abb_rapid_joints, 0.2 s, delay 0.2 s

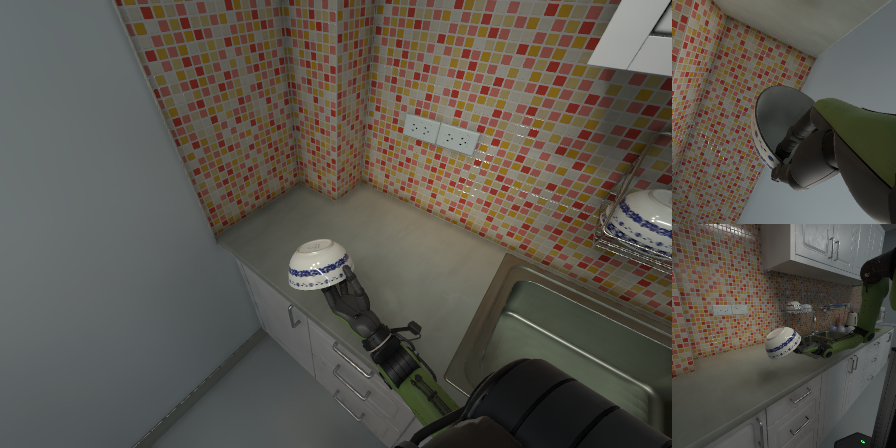R joints -23 17 107 31 -151, 436 -229 225, 52 0 85, 79 37 -48, 0, tips 16 39 124, 22 52 125, 1 53 124, -12 56 120. Torso joints 771. Base. Head -29 43. Camera 123 -40 702, 64 -35 -68, -48 -88 0
MoveAbsJ [-23.3,17.0,107.3,30.8,-150.9], vmax, fine, tool0;
g_MoveTo 0.0;
Set_thumb [15.6,38.8,124.5];
Set_index [22.4,51.7,124.8];
Set_middle [1.1,52.6,124.4];
Set_ring [-12.5,56.4,119.7];
Set_torso [771.1];
Set_base [0.0,0.0,0.0];
Set_head [-28.6,43.0];

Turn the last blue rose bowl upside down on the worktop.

MoveAbsJ [-25.6,16.9,109.0,34.3,-157.8], vmax, fine, tool0;
g_MoveTo 0.2;
Set_thumb [18.4,74.7,105.2];
Set_index [19.0,33.9,115.8];
Set_middle [4.5,41.4,117.7];
Set_ring [-12.0,56.5,119.7];
